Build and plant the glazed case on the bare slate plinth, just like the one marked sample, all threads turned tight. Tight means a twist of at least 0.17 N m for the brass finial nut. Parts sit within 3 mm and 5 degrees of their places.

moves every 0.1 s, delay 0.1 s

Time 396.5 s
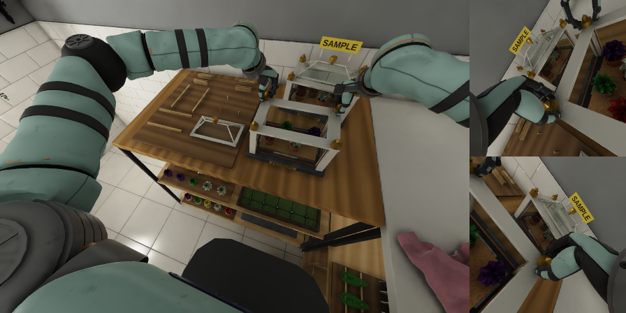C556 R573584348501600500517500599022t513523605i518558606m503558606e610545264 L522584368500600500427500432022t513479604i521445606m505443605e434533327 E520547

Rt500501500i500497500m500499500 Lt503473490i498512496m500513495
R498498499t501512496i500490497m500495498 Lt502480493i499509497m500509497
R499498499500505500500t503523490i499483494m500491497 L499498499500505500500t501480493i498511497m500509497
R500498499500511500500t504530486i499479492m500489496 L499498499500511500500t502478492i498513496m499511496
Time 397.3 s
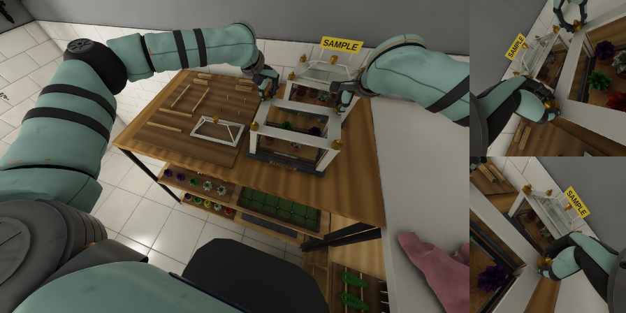C556 R573584348500600500534500594015t509527604i519555605m504556605e610544265 L522584367500600500416500446016t516474604i520445605m504446604e434534326 E520547

R501498498500514500500 L500498498500514500500t499473487i497516494m501513494
R501498498500513500500 L500499498500514500500t498473488
R501498498500513499500t512529486m500489496 L501499497500513500500t496474488
R502498498500514499500 L501498497500513500500
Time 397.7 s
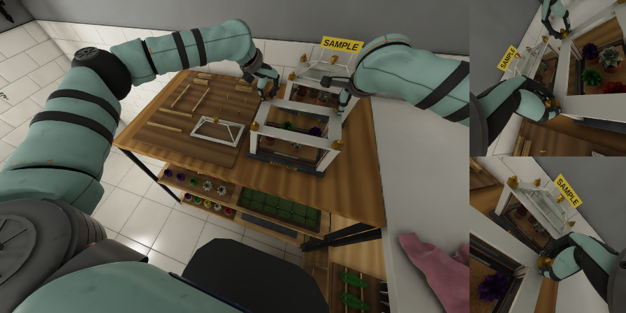C556 R573584348500600500552500585015t507527604i519553605m504556605e608542267 L522584368500600501406500465014t519473604i520445605m504447604e435538326 E520547

R502498497500514500500 L501498496500514500500
R503498496500514500500t509529486i498484493m500488495 L501498496500514500500t493475488m501511495
R503498496500514500500 L502498495499514500500
R503498496500514500500 L502498494500515501500t490475488i498518493
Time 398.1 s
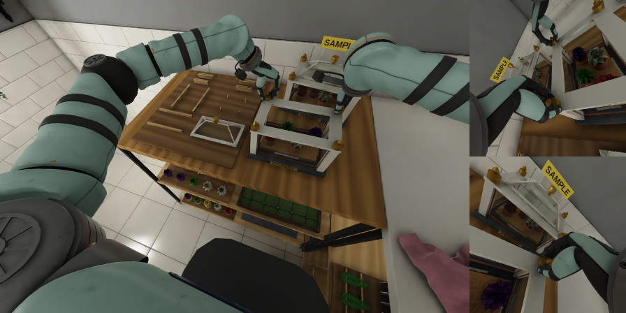C556 R573584348500600500568500573014t511527604i520552605m504557605e604540269 L522584368501600501401501484014t521472603i520444605m504448604e436541326 E520547

R503497496500514500500 L502498494500515501500
R503497496500515500500 L502498493500515501500
R503497496500515500500 L502498493500515501500t487475488
R504497495500514500500t513529486i496484493 L501498492499515501500
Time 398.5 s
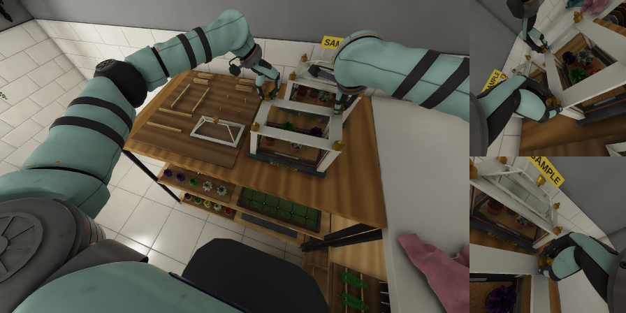C556 R573584347500600500582500557013t509528603i521551604m503557605e600538272 L522584368501600501400501505013t522472603i520443605m504449604e440543326 E520547

R504497495500514500500 L501498492499515501500t484475488m501508496
R504497495500515500500 L501498492500515501500
R504497495500515499500t517529486i496486494m500487495 L500498492501515501500t510478490i497520494m500510495
R504497494500515499500 L498498493501514501500t512487495
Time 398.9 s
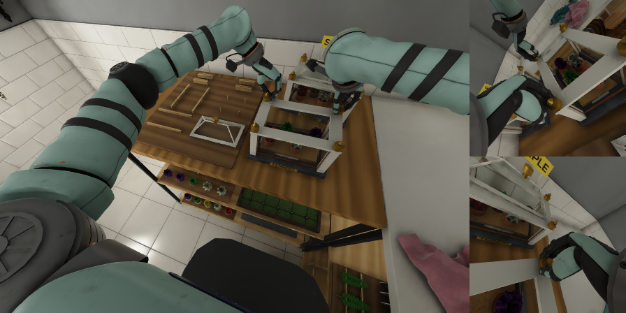C557 R572584347499600500592501539013t506527603i521549604m504557605e595535274 L523584367501600500403501526000t503456596i520447604m505453602e445545326 E520547

R504497494500515500500t510528487m500489496 L496498494500514501500
R502497493500513500500t497517492i499492496m501493497 L495498495500513501500t509492497m499509497
R498496494500508500500t494494503i501499500m500503501 L494498496500508501500t507499501i499510497m499504499
Rt492484506i502503501m500507502 Lt506514505i500499499m499496501
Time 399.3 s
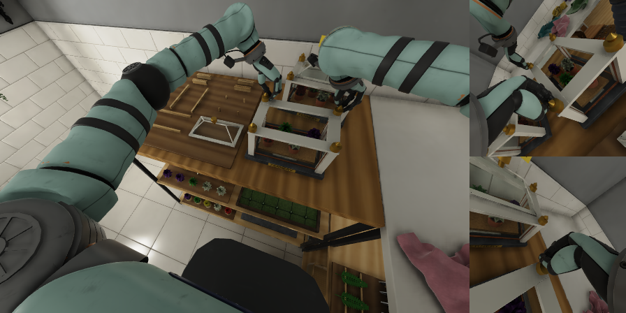C556 R573584347500600500598500520000t522543598i518546602m503550603e589532278 L522584366501600500410501544000t506455597i519450605m506453603e450545326 E520547

Rt492483505i501504501m500508502 Lt502523506i501492500m500489501
Rt492483505i501504501m500506501 Lt503526507i500492500m500490501
Rt492483505i501504500m500505500 Lt505529507i500493500
Rt491477506i501506501m500505501 Lt508527506i500497501
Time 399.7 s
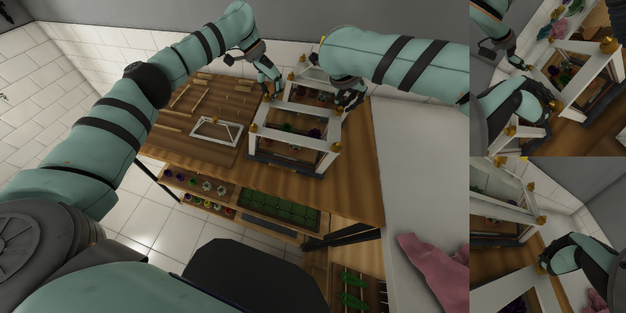C556 R574583348500600501598500519000t523541598i519550604m503558605e589532278 L522583367501600500411501545013t504468601i520442605m506443605e452545327 E520547

Rt489471506i500506501m500503500 Lt513518502
Rt487467506i499506501m500500501 L498498498t505501500i500501500
R498501496t485471503i498504501m500498500 Lt501494500
Rt494493501 Lt498492500
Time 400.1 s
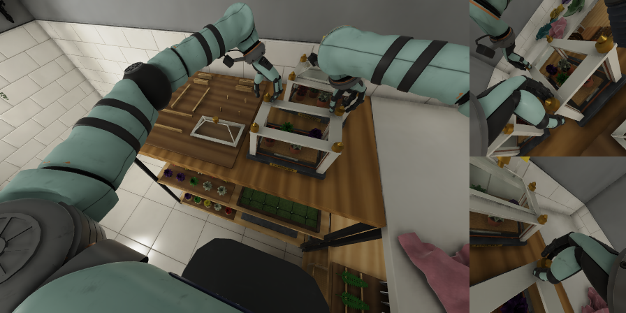C556 R573583347500600500598500519031t513515604i519557605m503561605e590532279 L522584367500600500411500545035t515488605i520440605m506441605e452546327 E520547

Rt500506501 Li500501500
Rt503511500i499501500 Lt499497500i500501500
Rt503509500
Ri500501500
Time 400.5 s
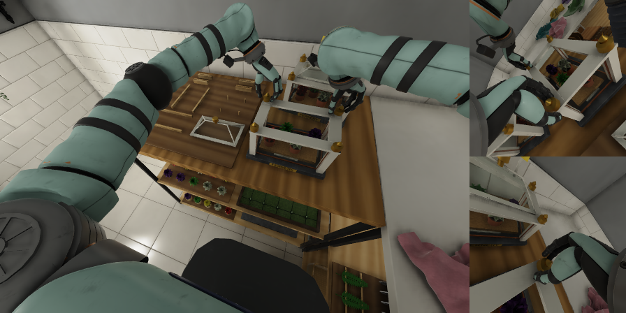C556 R573583348500600500598500519030t511516605i518558605m503560605e589533279 L522584367500600500411500545028t513481605i520440605m506441605e453546327 E520547

Rt501499500i500504500m500503500
Rt501496500i500505500m500504500
Li500502500
hold
hold
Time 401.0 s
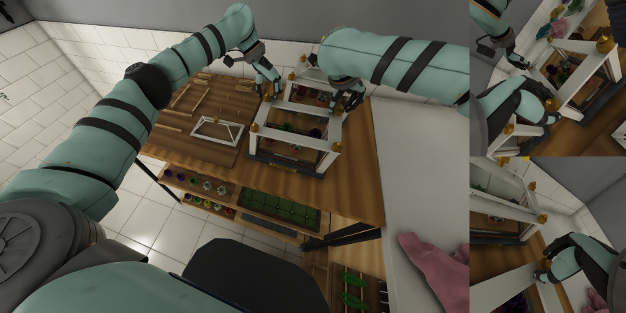C556 R573583348500600500598500519035t513515605i518563605m503563605e589533279 L522584367500600500411500545027t513481605i520441605m506441605e453546327 E520547

R500493498
R500487498
R500486499
R500488499
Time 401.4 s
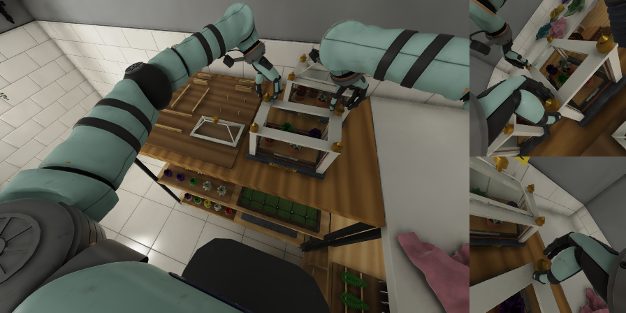C556 R573580347500600500598500519036t513515605i518564605m503564605e589531279 L522584367500600500411500545027t513481605i520441605m506441605e452546327 E520547

R499492499 Li499501500
R499496498
R500498498
hold
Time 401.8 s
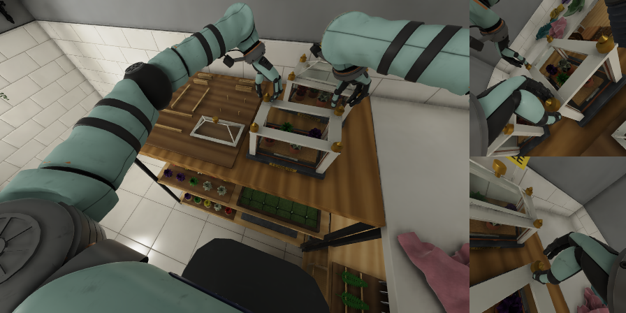C556 R573578348500600500598500519036t513515605i518564605m503564605e589529279 L522584367500600500411500545027t513481605i520441606m506441605e453546327 E520547

R500500498t500504500i500497500m500497500 Li500501499
R500504496t500505500i500498500m500499500
R501509494t501515497i500491499m500495499
R501511495t500502500i500499500m500499500
R500510498t501510498i500493499m500496499 Li500502500
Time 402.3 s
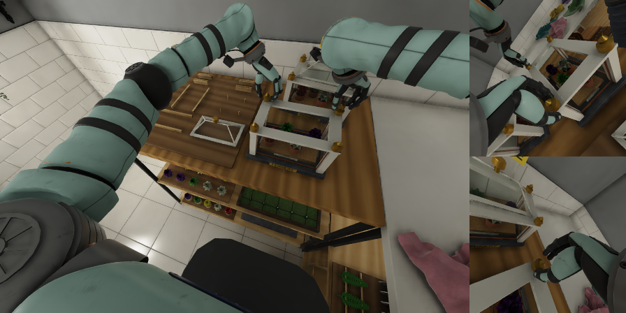C556 R574580346500600500598500519028t513520604i517561605m503562605e590530278 L522584367500600500411500545027t513481605i520441605m506441605e453546327 E520547

R500506499t499494501i500502500m500500501
R500502499
Rt499494501
hold
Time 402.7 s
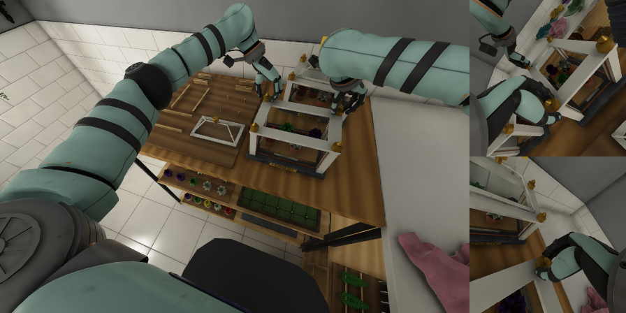C556 R574584346500600500598500519026t513521604i518559605m503560605e591532278 L522584367500600500411500545027t513481605i520441605m506441605e453546327 E520547

R500496498t500499500 L499497498
R500488498 L499488498
R500478497500499500500t501501500 L497478498t500502500i499499500m500497500
R503468490500495500500 L488468497501499500500t500505500i499495500m500494500
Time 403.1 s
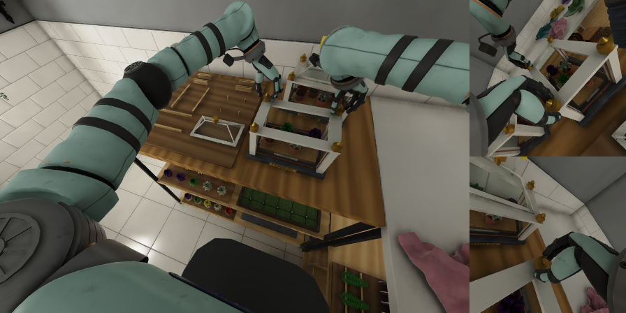C556 R574582346500600500598500519029t512518605i518560605m503560606e591531278 L522582367500600500411500545027t513481605i520441605m506441605e452545327 E520547

R506462483500491500500 L477465495i500494500
R510467476500486500500 L463477493500497500500
R513476471500483500500 L453492493499496500500
R514483470499482500500 L449506494499496500500
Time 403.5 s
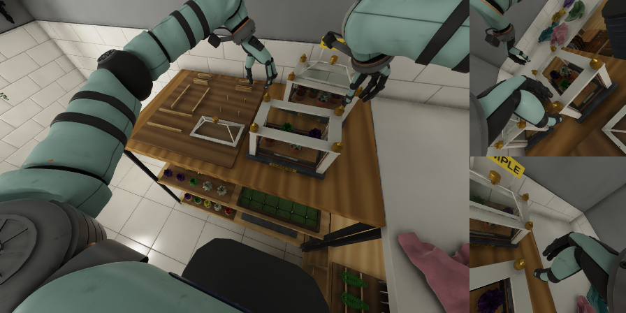C556 R576568340500600501595500533028t513519605i518560605m503560606e599523271 L512570366500600501409500542036t513485605i520436605m506435605e441539327 E520547

R514488470499482500500e531507472 L449515494499497500500
R514490470499482500500 L452522494499497500500
R514490469499482500500 L455527494499497500500
R514489469499482500500 L462531495499497500500
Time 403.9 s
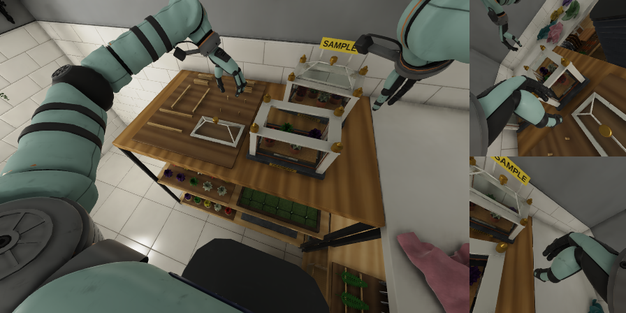C556 R583563327500600501582500557028t513519605i518560605m503560606e613524257 L490576364500600501407500537037t513485605i520436605m506435605e420544323 E520547

R514489469499482500500 L470531496
R515489469499482500500 L482527497500499501500
R515490470499482500500 L493520498
R515490470500482500500 L499511498
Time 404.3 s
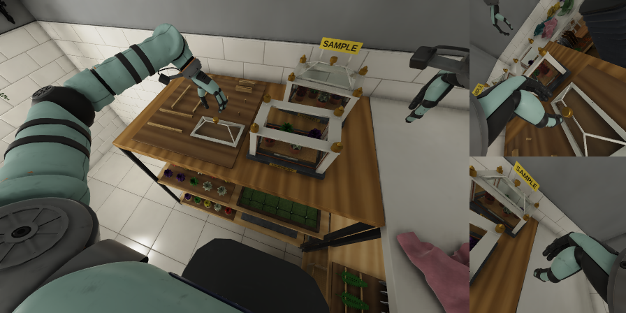C556 R589558314500600500563499578028t513519605i518560605m503560606e624526240 L477590363500600500406500534037t513485605i520436605m506435605e409550318 E520547

R515489469500482501500
R514489469499482501500
R513489469499482500500 L500498499
R513490471499483500500
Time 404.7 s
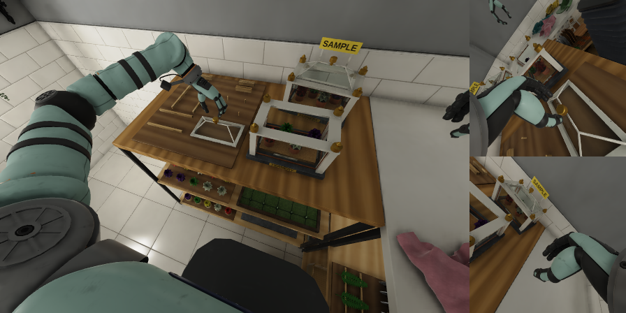C556 R595554301500600501539500592028t513519605i518560605m503560606e629526220 L476593363500600500406500534037t513485605i520436605m506435605e408551318 E520547

R512491474499485500500
R509493480499488500500
R506494487500492501500
R503496493500496501500
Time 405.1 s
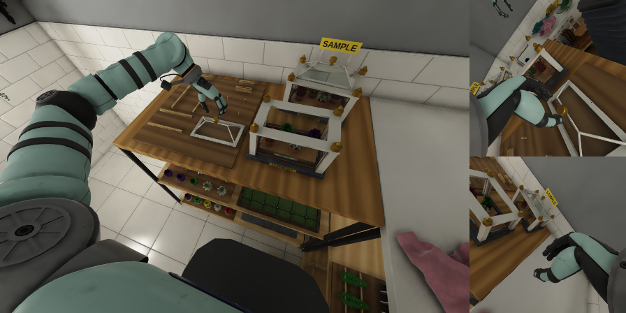C556 R600551290501600500517500599028t513519605i518560605m503560606e627521201 L476593363500600500406500534037t513485605i520436605m506435605e408551318 E520547

hold
hold
hold
hold
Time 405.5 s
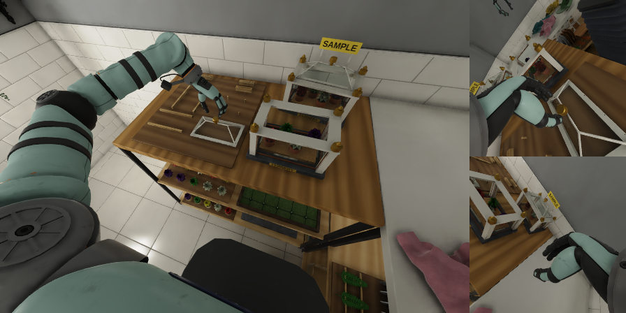C556 R601550289500600500514500599028t513519605i518560605m503560606e626520198 L477593363500600500406500534037t513485605i520436605m506435605e409551318 E520547

hold
L500498500
hold
hold
hold
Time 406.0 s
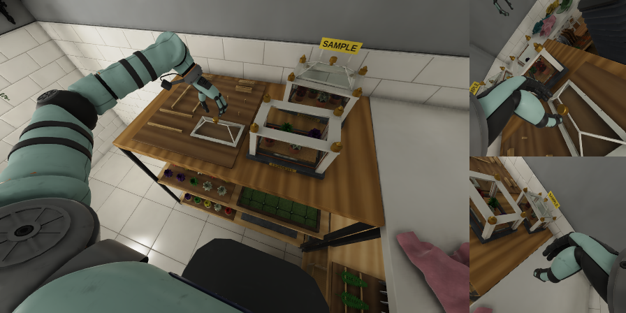C556 R601550289500600500514500599028t513519605i518560605m503560606e626520198 L477593363500600500406500534037t513485605i520436605m506435605e409551318 E520547

L499505498
L498511498
L498512499
L499512499t500496500i500502500m500503500
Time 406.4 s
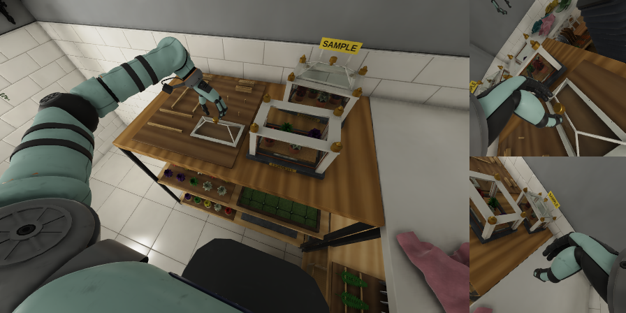C556 R600550289500600500514500599028t513519605i518560605m503560606e626520198 L476596363500600500406500534037t513485605i520436605m506435605e409553318 E520547

L500512499t500490500i500508500m500508500
L500509499t500487500i500512500m500512500
L500504498t500494500i500511500m500511500
Lt500495500i500505500m500505500
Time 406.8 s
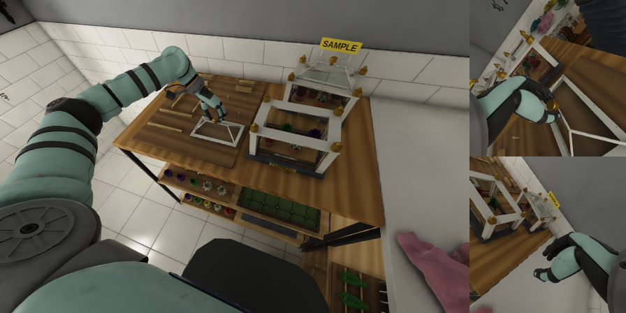C556 R600550289500600500514500599028t513519605i518560605m503560606e626520198 L476601363500600500406500534019t513476605i520444605m506444605e409556318 E520547

L499499499t500495498i500502499m499502499
Lt502482494i499506498m499506497
Lt503473488i498512495m499512494
Lt503472487i498513495m499513494
L499497499t503472487i498514495m499514494
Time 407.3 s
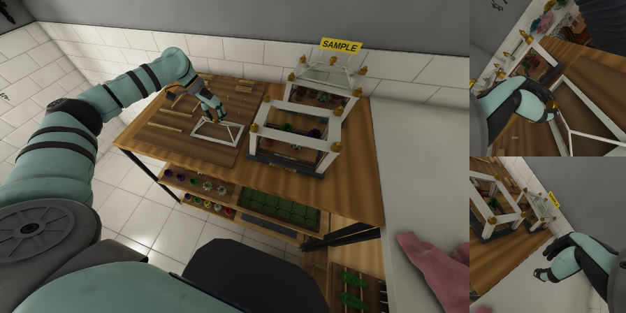C556 R601550289500600500514500599028t513519605i518560605m503560606e626520198 L476602363500600500406500534014t513473604i520446605m505446605e409556318 E520547

L500488499t503472487i498515495
L500476499t503475489i498513495
L500463499t502482493i498509497m501510496
L500452499
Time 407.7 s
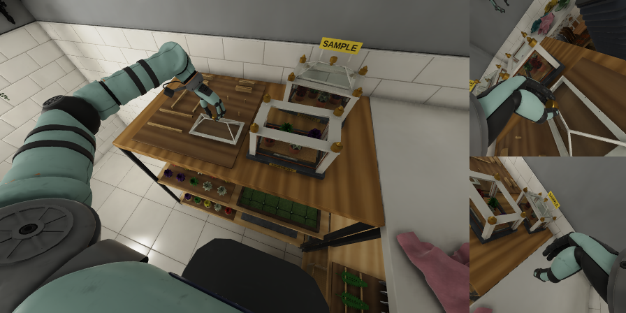C556 R600550289500600500514500599028t513519605i518560605m503560606e626520198 L476597363500600500406500534012t513472604i521448605m504446605e408554318 E520547

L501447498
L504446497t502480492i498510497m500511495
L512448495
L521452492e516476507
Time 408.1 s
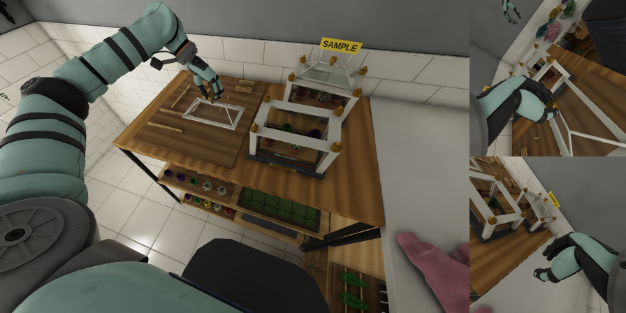C556 R600550289500600500514500599028t513519605i518560605m503560606e626520198 L478572363500600501406499534012t513472604i520449604m505445605e411541320 E520547

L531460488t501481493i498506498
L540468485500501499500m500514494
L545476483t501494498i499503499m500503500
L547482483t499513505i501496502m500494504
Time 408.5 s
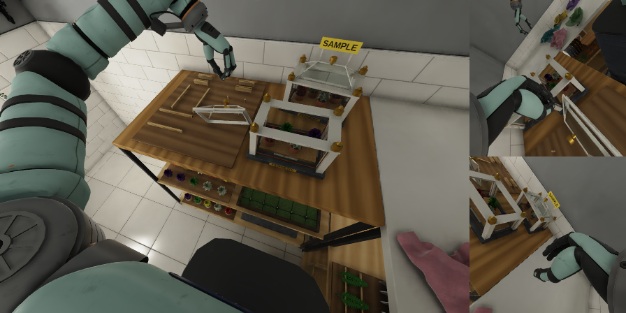C556 R600550289500600500514500599028t513519605i518560605m503560606e626520198 L490557358500600500406500534000t513460600i519453603m505455601e418534322 E520547

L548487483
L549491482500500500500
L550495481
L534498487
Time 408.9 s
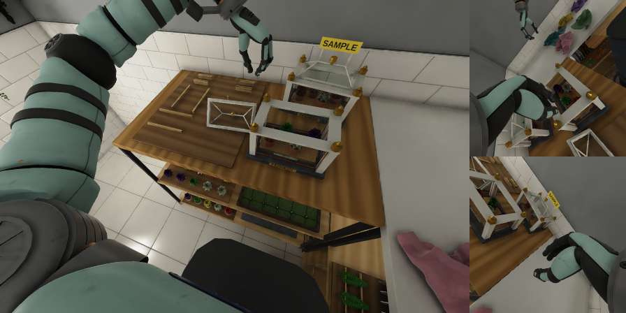C556 R600550289500600500514500599028t513519605i518560605m503560606e626520198 L512552351499600500406499535008t513471604i520450605m505450605e433531326 E520547

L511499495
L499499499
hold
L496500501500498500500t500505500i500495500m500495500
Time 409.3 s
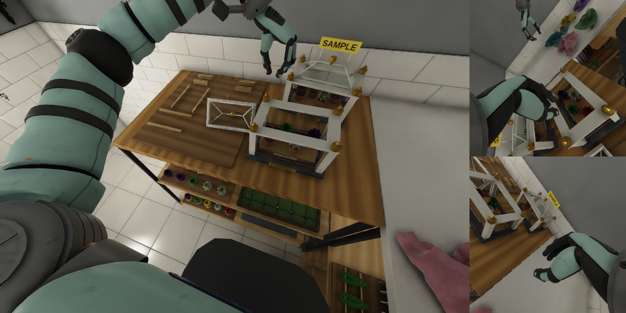C556 R600550289500600500514500599028t513519605i518560605m503560606e626520198 L521551347499600500406499535010t512472605i520449605m505449605e439531327 E520547

L494503503500495500500t500511500i500489500m500489500
L491506505500491499500t500511500i500489500m500489500
L487509508500486498500
L484511511500483498500
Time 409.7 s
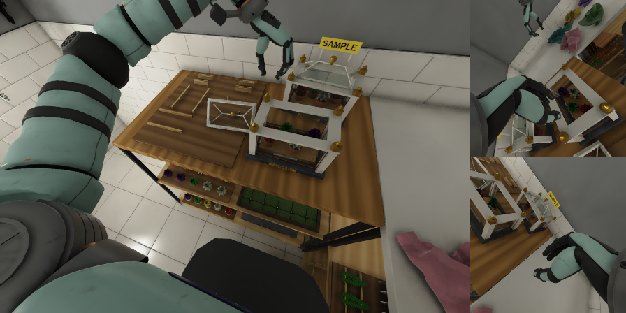C556 R600550289500600500514500599028t513519605i518560605m503560606e626520198 L519553349500600500404500527027t512480605i520441605m505440605e435532327 E520547

L482512512501482498500
L482513512501482498500
L483513512500482498500
L483512512500482498500
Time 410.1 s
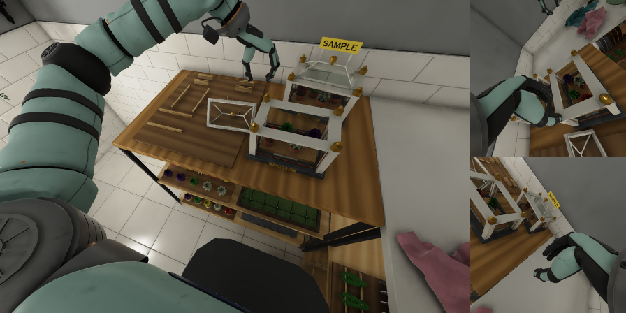C556 R600550289500600500514500599028t513519605i518560605m503560606e626520198 L512559355503600501400503500034t512484605i520437605m505437605e425535325 E520547

L483512511501481498500
L483513511501481498500
L483513511501482498500
L483513512501482498500
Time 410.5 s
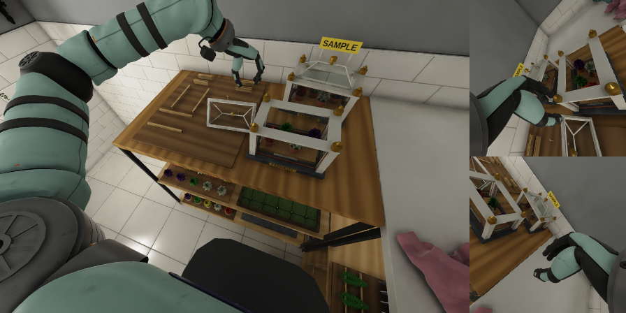C556 R600550289500600500514500599028t513519605i518560605m503560606e626520198 L505565360505600503404506471034t512484605i520437605m505437605e416536322 E520547

L484512512501482498500
L484512511501482498500
L483512511502481498500
L483512511502481499500
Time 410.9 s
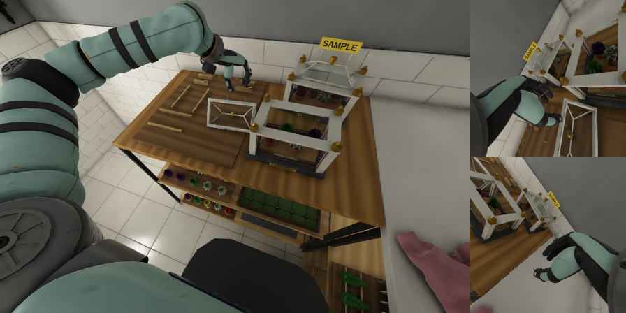C556 R600550289500600500514500599028t513519605i518560605m503560606e626520198 L498572366507600506416509446034t512484605i520437605m505437605e409537319 E520547

L483513511501482499500
L484513511501482498500
L484513512502481498500
L484513512502481499500
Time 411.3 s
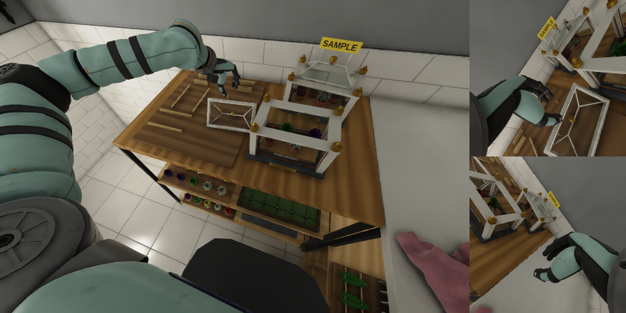C556 R600550289500600500514500599028t513519605i518560605m503560606e626520198 L491578372507599510435512425034t512484605i520437605m505437605e406538317 E520547

L484512511502482499500
L485512511502482499500
L485511510502483499500
L487509508502486499500
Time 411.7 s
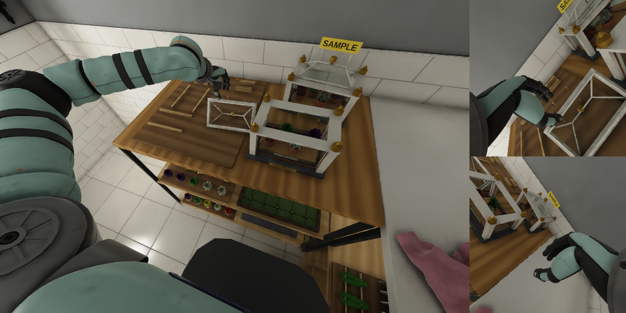C556 R600550289500600500514500599028t513519605i518560605m503560606e626520198 L484584378506599514460516410034t512484605i520437605m505437605e405540316 E520547

L491507506501490500500
L495503503501494500500
L498500500
L499499499500499500500
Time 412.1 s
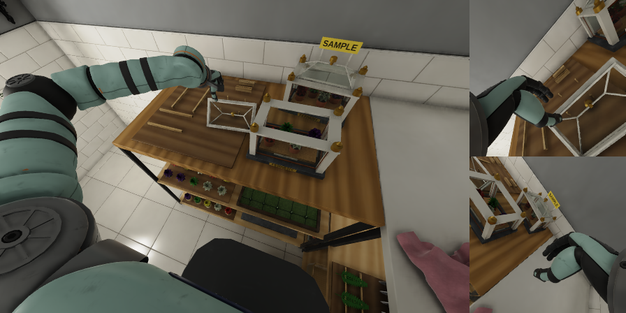C556 R600550289500600500514500599028t513519605i518560605m503560606e626520198 L480588381505598517475517405034t512484605i520437605m505437605e405542317 E520547

hold
hold
hold
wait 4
L501506501t501497500i500501500m500501500
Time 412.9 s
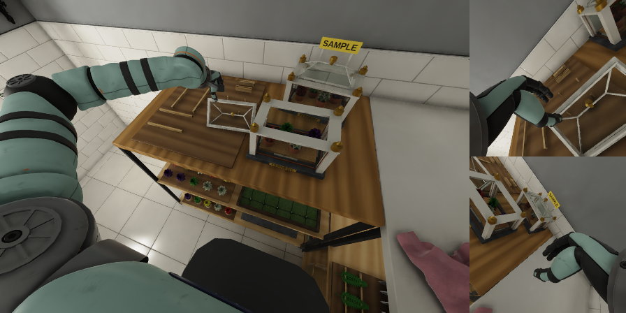C556 R600550289500600500514500599028t513519605i518560605m503560606e626520198 L480588381504598517476517405034t512484605i520437605m505437605e405543317 E520547

L502514502t501492499i500503500m500503500e505506503
L502517502t500497500i500501500m500501500e505507503
L501516503t500497500i500502500m500502500
L501514502t500497500i500507500m500507500
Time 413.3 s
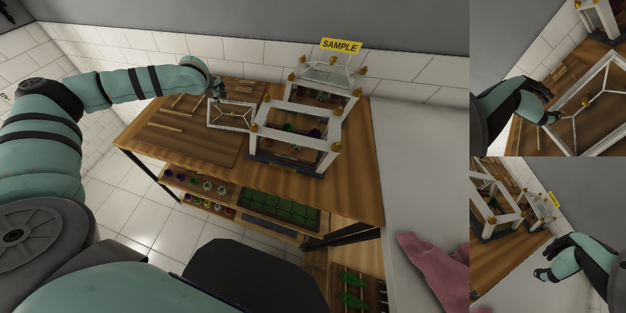C556 R600550289500600500514500599028t513519605i518560605m503560606e626520198 L481595382504599517476517405027t513479604i520439605m505439605e407545318 E520547

L500511501t500496500i500511500m500511500
L499505500t500496500i500506500m500508500
Lt500496500i500506500m500505500
Lt500496500m500503500
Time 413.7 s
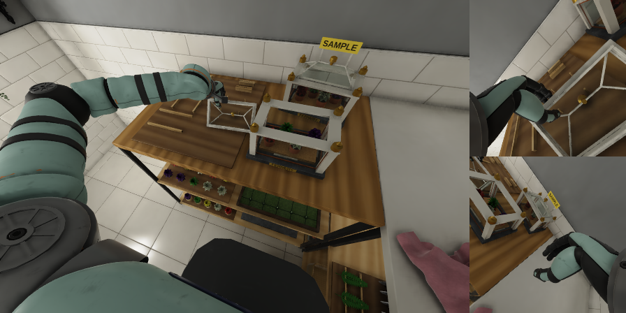C556 R600550289500600500514500599028t513519605i518560605m503560606e626520198 L481599383504598517476517405015t513476605i520448605m505448605e408548318 E520547

Lt500497500i500501500m500501500
Lt500497499i500501499m500501499
Lt500495498i499502499m500502499
hold
Lt500494498i499504499m500504499
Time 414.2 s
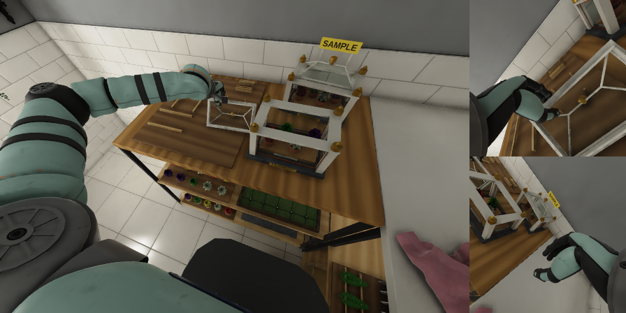C556 R600550289500600500514500599028t513519605i518560605m503560606e626520198 L481599383504598517476517405009t513472604i520451605m505450605e408548318 E520547

L499499498501500500500t501494498m500505498
L498497496504500499500t501493498i500504499
L497495493507500498500t501493498i500504499m500505498
L497494490509500498500t501492498i500505499
L497493488510500498500
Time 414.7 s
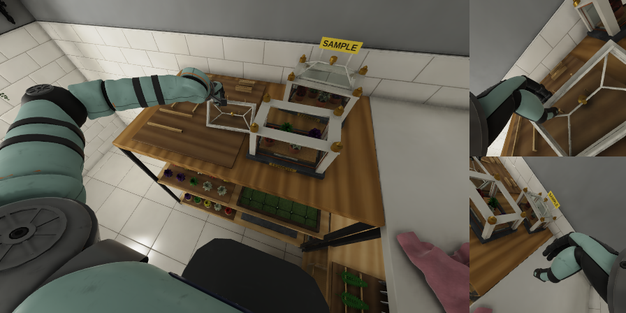C556 R600550289500600500514500599028t513519605i518560605m503560606e626520198 L480598382506597522476523406007t513471603i520451605m505451605e406548317 E520547

L495494488510500497500
L494495487511500497500m499505498
L493495487512500497500t500494498
L491496487513500497500t500495499i499504498m499504498
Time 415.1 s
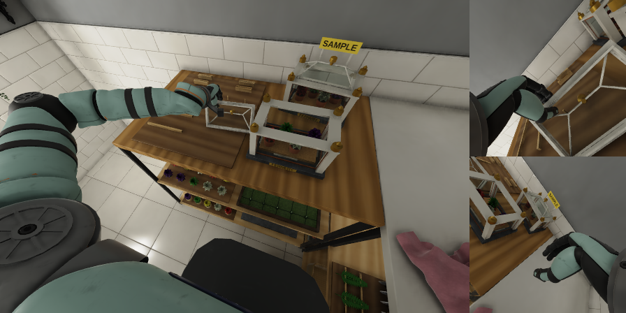C556 R600550289500600500514500599028t513519605i518560605m503560606e626520198 L479596377510592538477539411006t513470603i520452605m506452605e400550313 E520547

L490497486513500497500t500496499i499503499
L489498486513500497500t500496499m500503499
L489499486513500497500m500502499e489506490
L489500486513500497500
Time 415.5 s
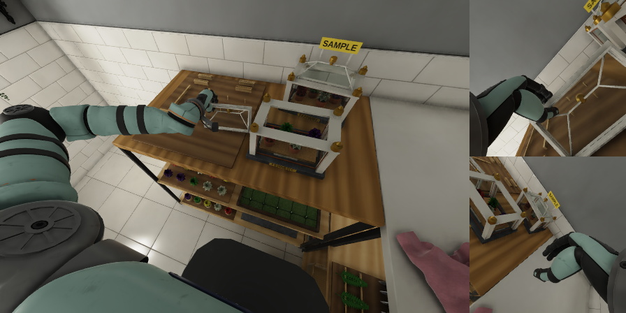C556 R600550289500600500514500599028t513519605i518560605m503560606e626520198 L475594372514582555480557420006t513471604i520452605m505452605e394553308 E520547

L490501487512500497500t500497499
L490501488512500497500
L491502488511500497500
L493503488510500497500t499496499
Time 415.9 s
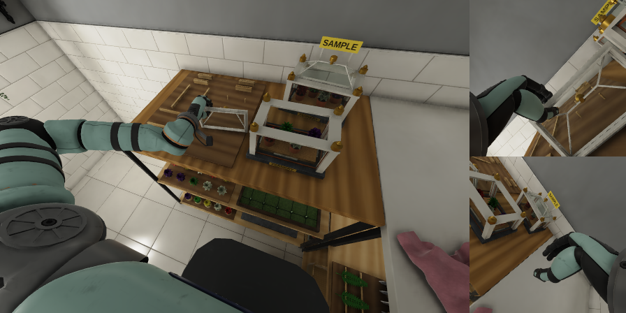C556 R600549289500600500514500599028t513519605i518560605m503560606e626520198 L471593366518570569483572433006t513471604i520452605m505452605e390556303 E520547

L494503490510499498500t499495499i499504499m500503499
L495503492508499499500i499504498
L497503496504500499500m500504499
Lt500496499
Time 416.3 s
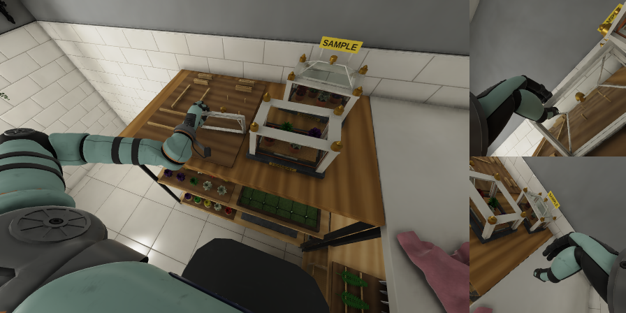C556 R600550289500600500514500599028t513519605i518560605m503560606e626520199 L469594362520558579486581443006t513470604i520452605m505452605e388561301 E520547

Lt500497499m500503499
hold
Lt500498499
Lt500497499
Lt500496499i499505499m500504498
Lt500494499m500505498
Lt500493498i499506498
L498501500t500495498i499505498m500504498
L497500493500499500500t500498499i500502499m500502499
